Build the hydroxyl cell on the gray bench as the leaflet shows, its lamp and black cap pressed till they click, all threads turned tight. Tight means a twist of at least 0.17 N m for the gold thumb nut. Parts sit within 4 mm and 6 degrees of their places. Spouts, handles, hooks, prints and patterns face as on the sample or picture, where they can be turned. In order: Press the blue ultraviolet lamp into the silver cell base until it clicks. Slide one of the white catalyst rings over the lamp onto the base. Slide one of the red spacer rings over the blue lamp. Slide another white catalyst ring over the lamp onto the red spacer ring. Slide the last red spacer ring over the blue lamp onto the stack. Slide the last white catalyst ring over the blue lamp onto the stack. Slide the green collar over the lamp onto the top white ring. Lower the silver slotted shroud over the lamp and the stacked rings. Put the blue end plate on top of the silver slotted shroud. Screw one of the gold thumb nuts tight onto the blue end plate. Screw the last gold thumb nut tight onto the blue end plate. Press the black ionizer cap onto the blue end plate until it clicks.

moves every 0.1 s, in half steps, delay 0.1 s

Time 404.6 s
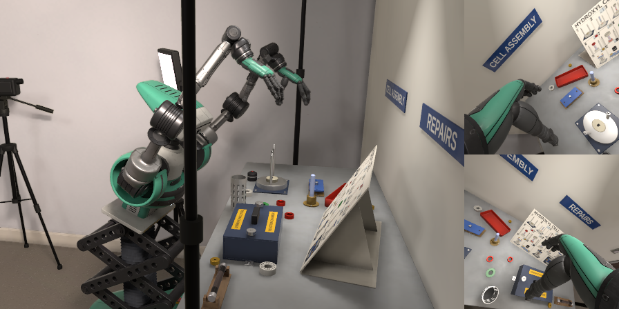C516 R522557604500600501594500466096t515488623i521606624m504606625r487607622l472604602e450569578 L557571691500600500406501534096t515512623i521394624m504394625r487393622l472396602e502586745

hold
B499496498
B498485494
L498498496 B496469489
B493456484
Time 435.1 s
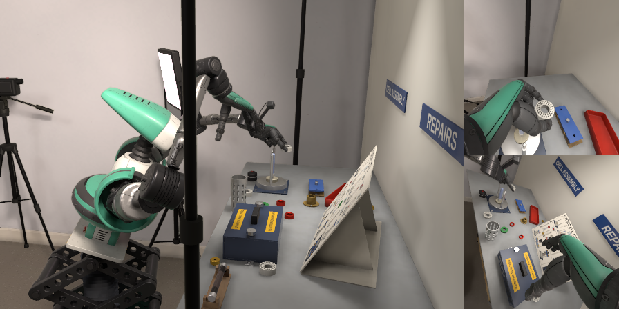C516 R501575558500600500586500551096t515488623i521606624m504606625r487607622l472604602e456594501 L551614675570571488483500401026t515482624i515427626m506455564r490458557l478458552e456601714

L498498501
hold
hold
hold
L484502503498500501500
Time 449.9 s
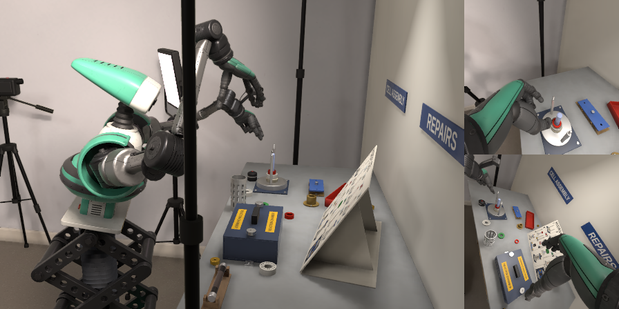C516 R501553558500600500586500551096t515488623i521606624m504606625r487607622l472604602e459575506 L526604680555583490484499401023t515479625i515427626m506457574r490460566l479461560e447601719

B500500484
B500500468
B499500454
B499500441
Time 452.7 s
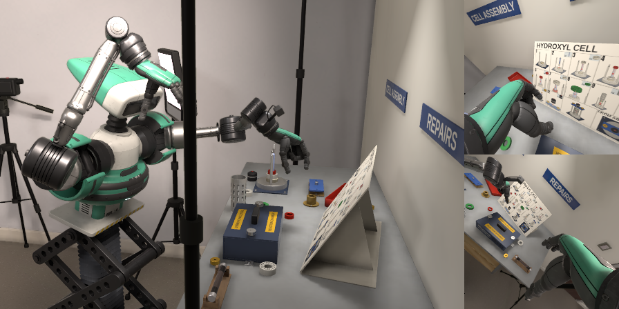C516 R460553506500600500600500501096t515488623i521606624m504606625r487607622l472604602e397575483 L548604572519593468412502452036t515488625i515418625m506456574r490460566l479461560e498594654

L501510418516536506500
L491518420517536503500e494486441
L482522420519536502500
L475526423520536500500
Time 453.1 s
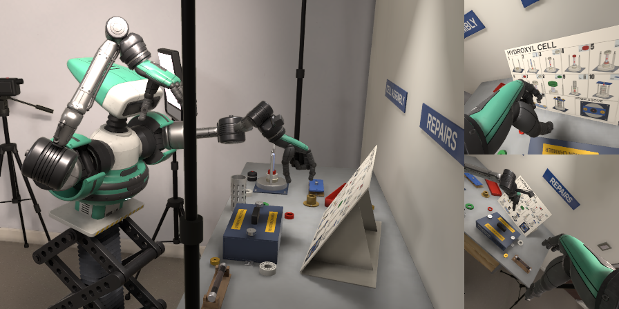C516 R460553506500600500600500501096t515488623i521606624m504606625r487607622l472604602e397575483 L547608554507597478402503479036t515488625i515418625m506456574r490460566l479461560e497590637

L467530425520536500500
L462534427519534498500
L460536428519534498500
L458536429519534498500
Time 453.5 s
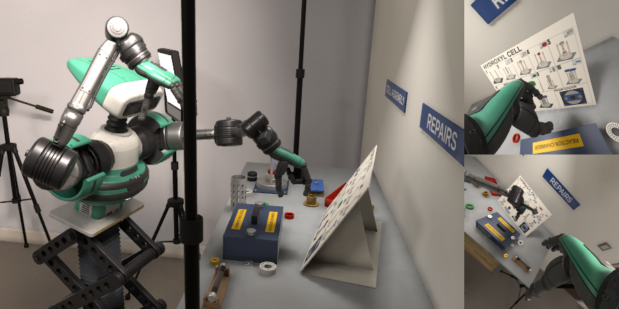C516 R460553506500600500600500501096t515488623i521606624m504606625r487607622l472604602e397575483 L541614541505599489400505501036t515488625i515418625m506456574r490460566l479461560e495591629

L458536429519536498500
L457536427519536498500e476500443
L457536427519536498500e470498441
L458536429519534498500e465490439
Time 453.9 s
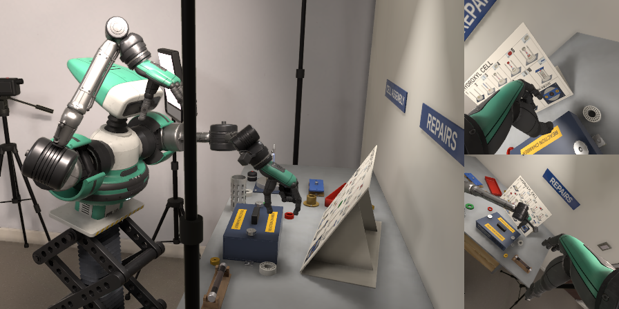C516 R460553506500600500600500501096t515488623i521606624m504606625r487607622l472604602e397575483 L531622526505600504404504529036t515488625i515418625m506456574r490460566l479461560e489592614

L459536431519534498500e460494439
L461540436518534496500e460504443
L466548445517536494500
L478562466516534492500
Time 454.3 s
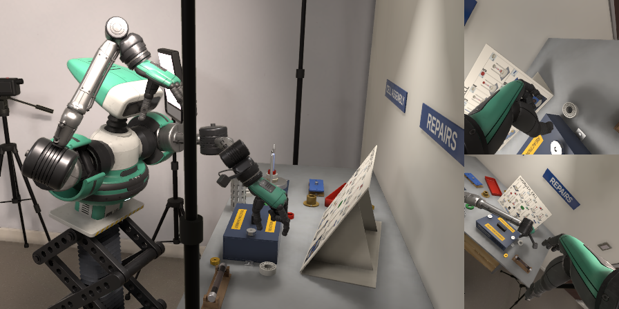C516 R460552506500600500600500501096t515488623i521606624m504606625r487607622l472604602e397575483 L523631513510598515414501552036t515488625i515418625m506456574r490460566l479461560e481592602

L489574485514530491500
L498566496508518494500
L500550500504508498500
L498526501500502500500
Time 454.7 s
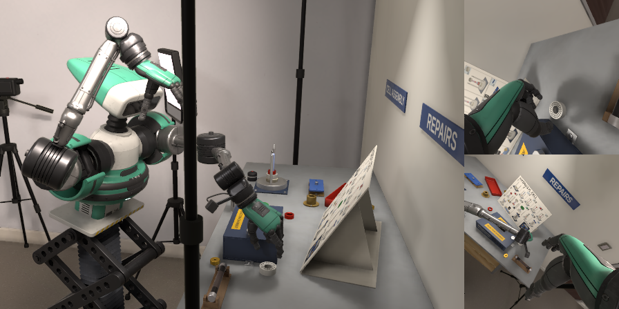C516 R460553506500600500600500501096t515488623i521606624m504606625r487607622l472604602e397575483 L522643511516597520422500563036t515488625i515418625m506456574r490460566l479461560e481598601

L497510499
L500500500
hold
hold
hold
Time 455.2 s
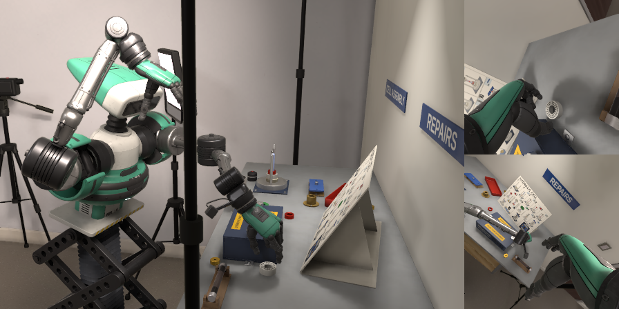C516 R460553506500600500600500501096t515488623i521606624m504606625r487607622l472604602e397575483 L522645511516597520423500564036t515488625i515418625m506456574r490460566l479461560e481599602

L500510500
L502520499
L504530498
L502532499
L499530498
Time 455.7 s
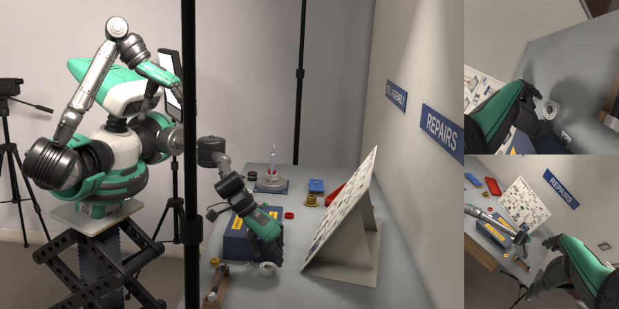C516 R460553506500600500600500501096t515488623i521606624m504606625r487607622l472604602e397575483 L523649511516597520423500563036t515488625i515418625m506456574r490460566l479461560e480601601

L500524500t500495499i500503500
L500514500t500493499i500505500
Lt500494500i500505500
Lt500496500i500505500
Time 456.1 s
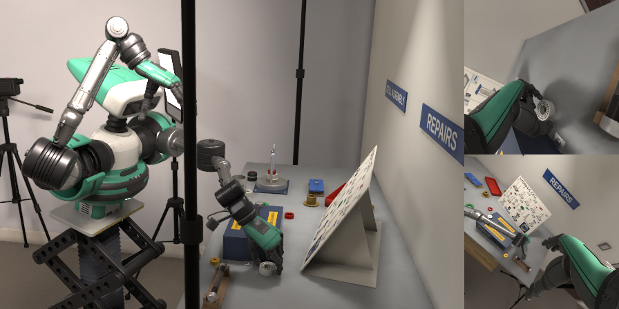C516 R460553506500600500600500501096t515488623i521606624m504606625r487607622l472604602e397575483 L523654511516597520423500563029t515483624i515421625m506456574r490460566l479461560e480604601

Lt500497500i500505500
Lt500497500
Lt501500500i500501500
Lt500495499i500505499m500500499r500500499l500500499
Lt501494499i501506499m500500497r500500497l500500497
Lt500493499i501507499l501500497
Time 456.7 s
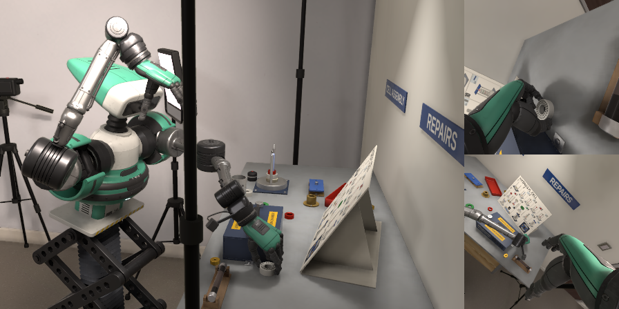C516 R460553506500600500600500501096t515488623i521606624m504606625r487607622l472604602e397575483 L523654511516597520423500563025t515481624i515425625m506456573r490460565l479461559e480604601

Lm500500497r500500497
Lm500500497r500500497l501499498
L500488500m500500497l500500498
L500470500m500500497r500500497l500500498e503480501
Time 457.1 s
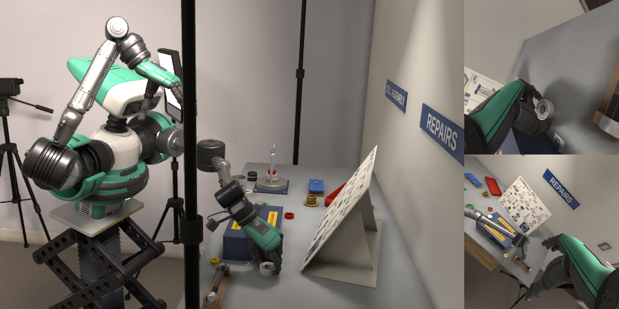C516 R460553506500600500600500501096t515488623i521606624m504606625r487607622l472604602e397575483 L523653511516597520423500563024t515480624i516426625m506456569r490460561l479460555e480604601

L500444500m500500497r500499498l500500498e501466502
L501418502
L500400500m500499498r500499499l500499499
L498396501
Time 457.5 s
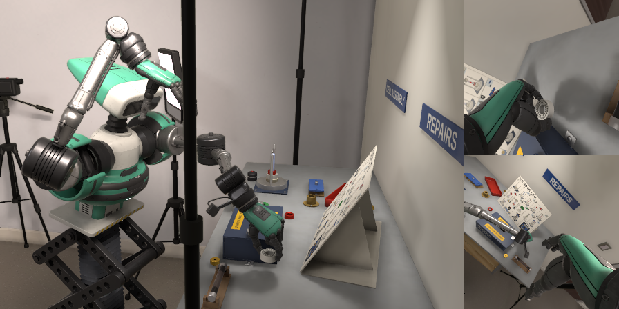C516 R460552506500600500600500501096t515488623i521606624m504606625r487607622l472604602e397575483 L523639511516597520423500563024t515480624i516426625m506456566r490459559l479460553e480596601

L498408501r500499499l500499499
R500500500 L500430500
L500460500
L500482500
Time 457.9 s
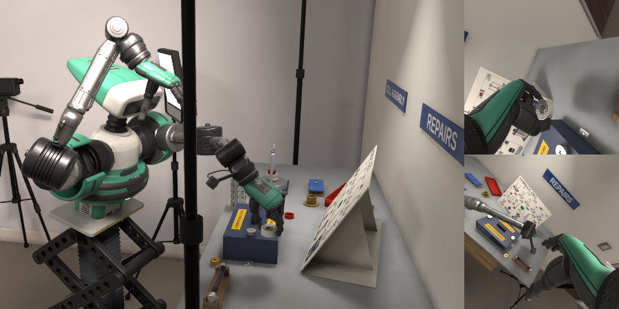C516 R460553506500600500600500501096t515488623i521606624m504606625r487607622l472604602e397575483 L523624511516597520423500564025t515480624i516426625m506455565r490458558l478459552e478590599

hold
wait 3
B501500503
B503500513
B505500528
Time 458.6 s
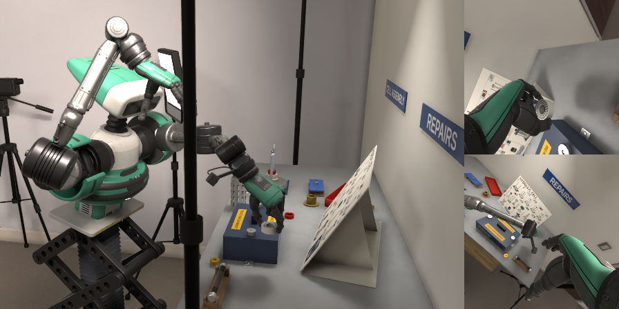C516 R460552506500600500600500501096t515488623i521606624m504606625r487607622l472604602e399575482 L523624512517597520422500563025t515480624i516426625m506455565r490458558l478459552e478590600

B508500544
B511500557
B513501567
B514501574
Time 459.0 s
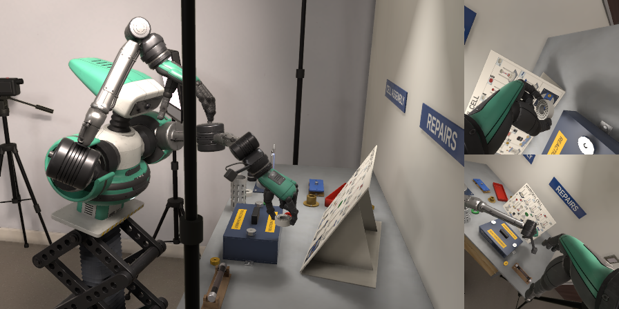C516 R476553516500600501599500514096t515488623i521606624m504606625r487607622l472604602e421575484 L538624529514597522415500552025t515480624i516426625m506455565r490458558l478459552e482590613

B515501578
B515501578
B514501575
B513501569
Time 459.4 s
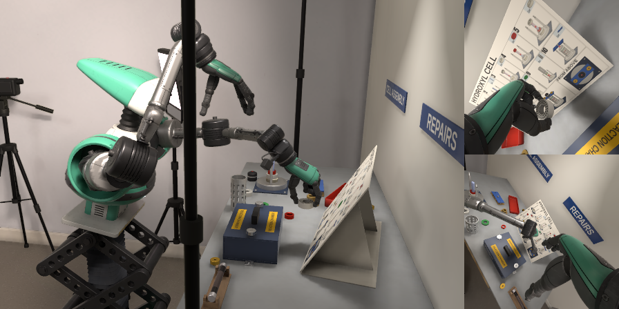C516 R499553535500600500594500535096t515488623i521606624m504606625r487607622l472604602e452575493 L557624562508597524406500533025t515480624i516426625m506455565r490458558l478459552e484590631

B511500559
B509500547
B506500532
Lt502493499r499499499 B503500517
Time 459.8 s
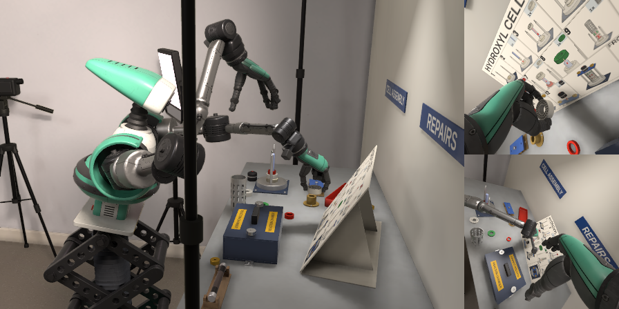C516 R513553553499600500587500550096t515488623i521606624m504606625r487607622l472604602e471575502 L566624588504597525402500518025t515480624i516426625m506455565r490458558l478459552e483590643

hold
hold
hold
hold
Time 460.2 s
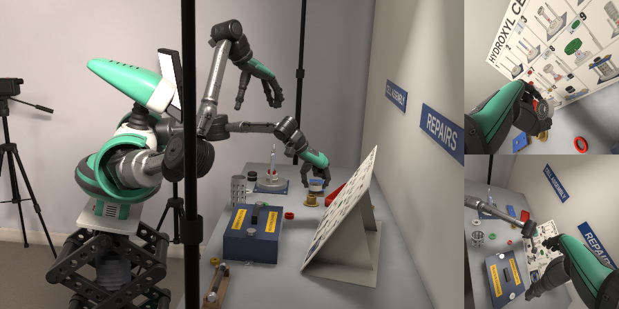C516 R514552554500600500586500551096t515488623i521606624m504606625r487607622l472604602e472575502 L566624590504597526401500516025t516480624i516426625m506455565r490458557l478459552e483590644

hold
L485500511500496500500
L467498524500490500500t499493499
L447498542500482500500e507486576
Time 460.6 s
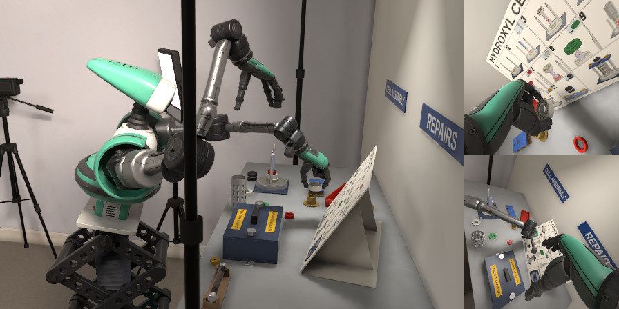C516 R514553554500600500586500551096t515488623i521606624m504606625r487607622l472604602e472575502 L565624591504597526401500514025t516480624i516426625m506455565r490458557l478459552e484590649

L434498557500476500500e501476588
L421498568500472500500
L414500571501470502500
L411498570501470502500
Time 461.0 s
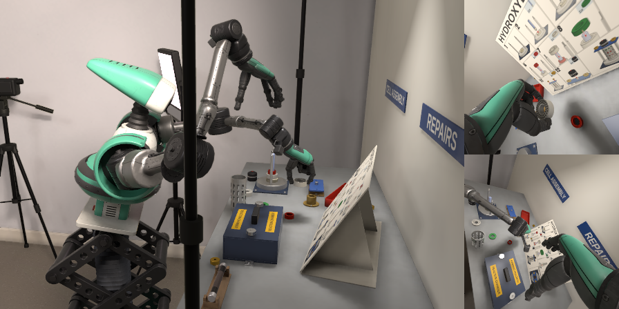C516 R514553554500600500586500551096t515488623i521606624m504606625r487607622l472604602e472575502 L553624601501597526400501501024t515480624i516426625m506455565r490458557l478459552e484587662

L412498572501470502500
L412498572501470502500e480480571
L413498574502470504500e471456566
L417498577501468502500e463436562
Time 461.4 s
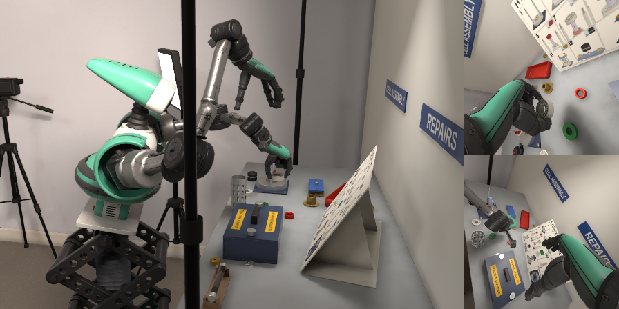C516 R514553554500600500586500551096t515488623i521606624m504606625r487607622l472604602e472575502 L533624617496597525402501478025t515480624i516426625m506455565r490458557l478459552e481583682

L421500581501466502500e453430560
L434502590501466502500e448434558
L450504601500466504500e440438557
L471510608500466504500e443458558
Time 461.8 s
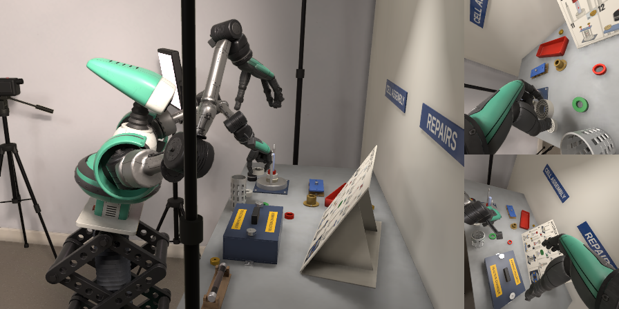C516 R514552554500600500586500551096t515488623i521606624m504606625r487607622l472604602e472575502 L520624632491597524409502459024t515480624i516426625m506455565r490458557l478459552e473573691

L488512612501466502500e454488557
L502514612500468500500e461510558
L509518613501470502500e466520554
L513516613501470502500e465522552
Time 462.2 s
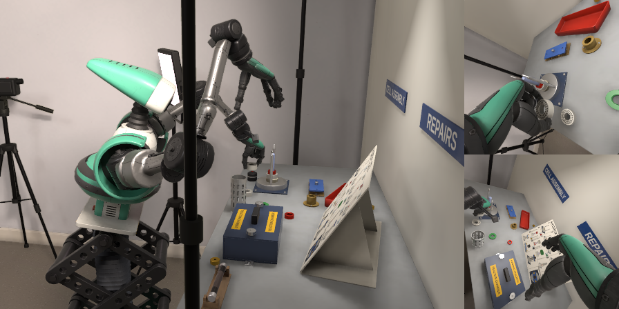C516 R514553554500600500586500551096t515488623i521606624m504606625r487607622l472604602e472575502 L517628656484597520422500438024t515480624i516426625m506455565r490458557l478459552e462570706

L512516611502470499500e466520545
L512516611502470499500
L512516611502470499500
L512516611500470500500t502494499
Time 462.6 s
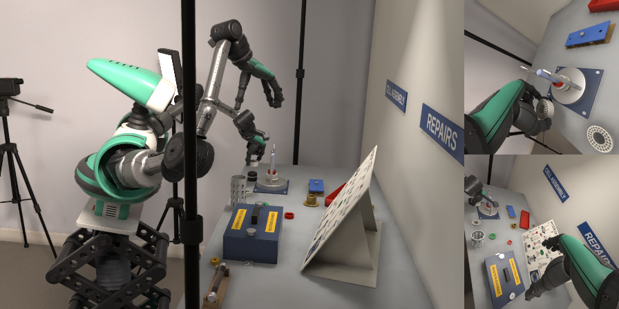C516 R514553554500600500586500551096t515488623i521606624m504606625r487607622l472604602e472575502 L520631679480597516437500423024t515480624i516426625m506455565r490458557l478459552e455575715

L511518612500472500500e472520529
L511516612502472499500e477516522
L512516611502470499500e483516517
L511516609502470499500
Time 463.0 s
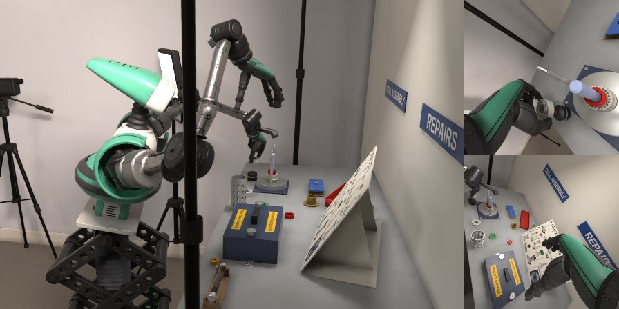C516 R514553554500600500586500551096t515488623i521606624m504606625r487607622l472604602e472575502 L522635702477597512454500411025t516480624i516426625m506455565r490458557l478459552e450579720

L511520608502470499500
L509536595502470499500t499493499
L507554576502470499500
L504564542502476499500
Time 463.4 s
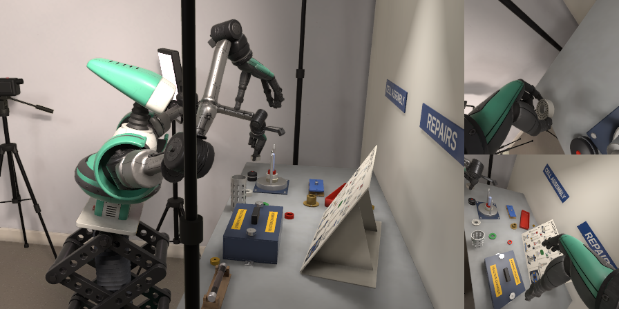C516 R514553554500600500586500551096t515488623i521606624m504606625r487607622l472604602e472575502 L525639720475597507471500404025t516480624i516426625m506455565r490458557l478459552e449582722

L502562514502486499500
L500550500500494500500
L499536498500498500500
L499518498
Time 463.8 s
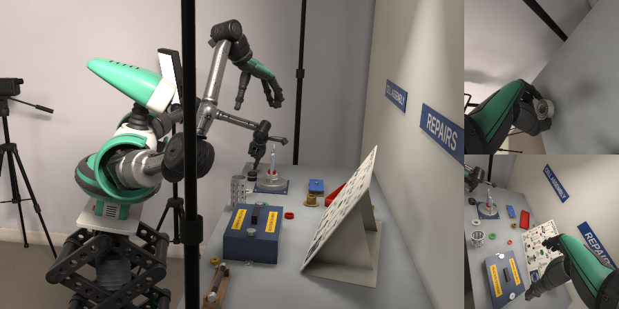C516 R514553554500600500586500551096t515488623i521606624m504606625r487607622l472604602e472575502 L525652725474597504483500401024t515480624i516426625m506455565r490458557l478459552e453588721

hold
hold
hold
L500498500500498500500t500497500i500503500
Lt500499500i500501500
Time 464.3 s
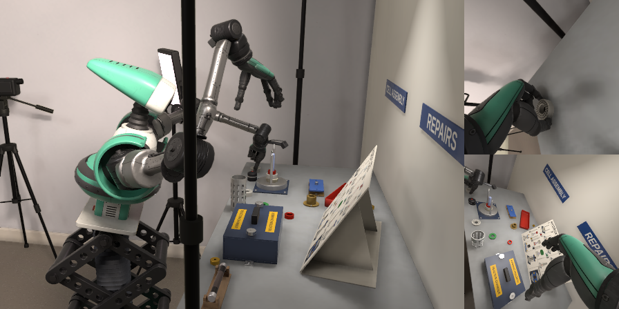C516 R514553554500600500586500551096t515488623i521606624m504606625r487607622l472604602e472575502 L525654725474597504483500401025t515480624i516426625m506455565r490458557l478459552e453588721

Lt500501500i500499500
L500496500500502500500t500502500i500498500
L500480500t500502500i500498500
L500462500500504496500t500503500i500497500
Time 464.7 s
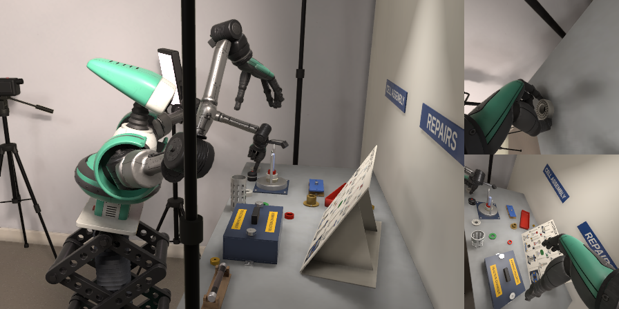C516 R514553554500600500586500551096t515488623i521606624m504606625r487607622l472604602e472575502 L525653725474596504483500401027t515482624i515424625m506455565r490458557l478459552e453588721

L499444498498514490500t500506500i500496500m500501503r500502502l500501502
L496436495495524485500i500496500m500501505r500502504l500501504e449484524
L492444482492530482500m500500506r501503504l500501503e440488528
L488462466492532482500m500500506r500500506
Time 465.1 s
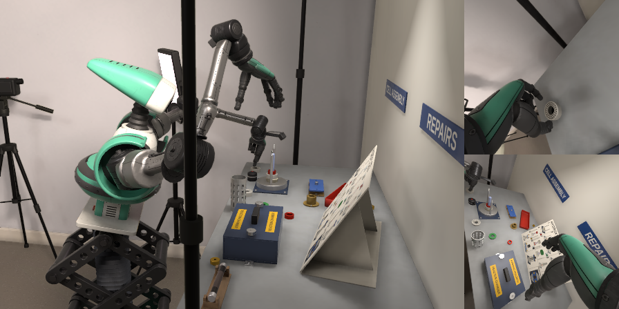C516 R514553554500600500586500551096t515488623i521606624m504606625r487607622l472604602e472575502 L526644725480598505475500403034t515487624i515420625m506456568r490459559l478460554e447586724

L488484446489532481500r500500504l501500502
L487494435487532482500r500499503
L487502429485532483500m500500501r500500502
L485502430485534483500l500500502
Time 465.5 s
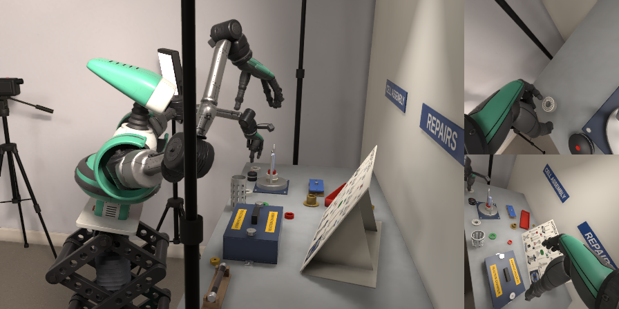C516 R514553554500600500586500551096t515488623i521606624m504606625r487607622l472604602e472575502 L523639714496600500451498413036t515488624i515419625m506456574r490460565l479460557e435588730

L485502430485534483500
L485502430483532483500
L486502427483532483500
L487504429483532483500
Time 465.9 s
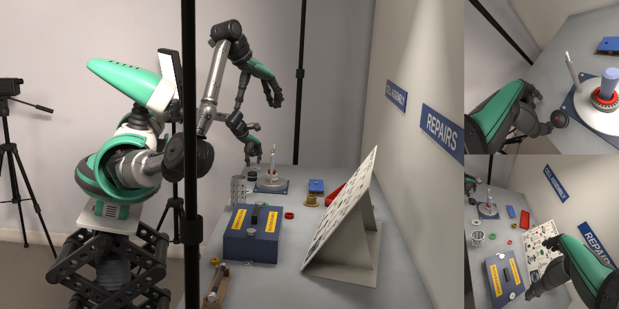C516 R514553554500600500586500551096t515488623i521606624m504606625r487607622l472604602e472575502 L521639701505599491434497425036t515488624i515419625m506456574r490460566l478461559e429591732

L487504429483534483500
L485502430482534484500
L485502430480534485500
L487502431481532487500
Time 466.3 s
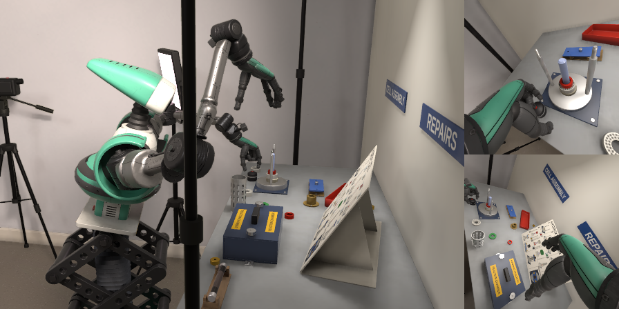C516 R514553554500600500586500551096t515488623i521606624m504606625r487607622l472604602e472575502 L518640686513597478418498443036t515488624i515419625m506456574r490460566l478461559e422595733

L489500430480532490500
L489502430478534490500
L490502432478534490500
L487502431479532492500
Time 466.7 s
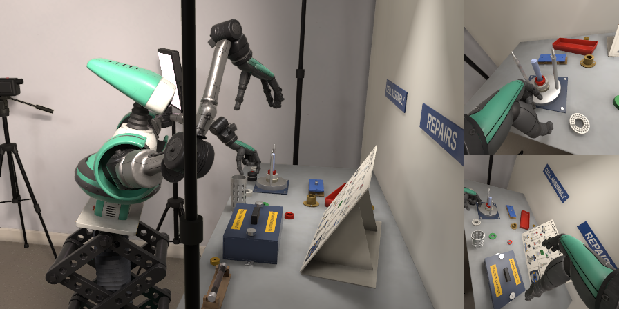C516 R514553554500600500586500551096t515488623i521606624m504606625r487607622l472604602e472575502 L515640669513590459406498466036t515488624i515419625m506456574r490460566l478461559e419598734

L487504431479532492500e505498502
L490510436479530492500e509496500
L495522456484522494500e511496499
L496532478492512497500
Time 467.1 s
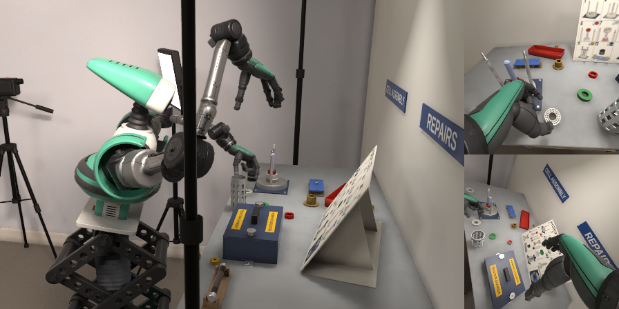C516 R514552554500600500586500551096t515488623i521606624m504606625r487607622l472604602e472575502 L513641655507583445401500487036t515488624i515419625m506456574r490460566l478461559e420597734

L499524494
hold
L500500500
hold
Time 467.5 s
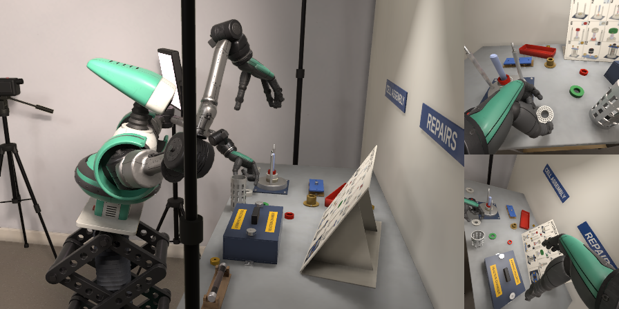C516 R514553554500600500586500551096t515488623i521606624m504606625r487607622l472604602e472575502 L513645653506582443400500491036t515488624i515419625m506456574r490460566l478461559e421598734

hold
L501510497
L501520497
L501530497
L502532499
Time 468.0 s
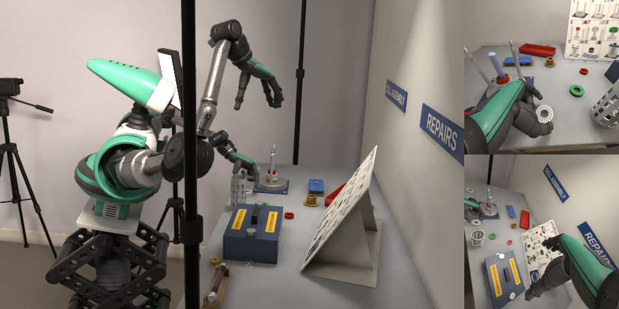C516 R514553554500600500586500551096t515488623i521606624m504606625r487607622l472604602e472575502 L513648653506582443400500491036t515488624i515419625m506456574r490460566l478461559e422598734

L502530499
L500524500t500497500i500503500
L500514500t500495500i500505500
L498504501500498500500t500495500i500505500
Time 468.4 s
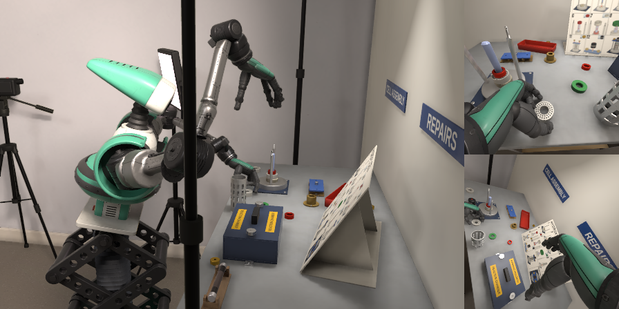C516 R514553554500600500586500551096t515488623i521606624m504606625r487607622l472604602e472575502 L513654653506582443400500491034t515487624i515420625m506456574r490460566l478461559e423598733

Lt500496500i500505500
L500498500500500500500t500496500i500505500
Li500505500
Lt500499500i500501500
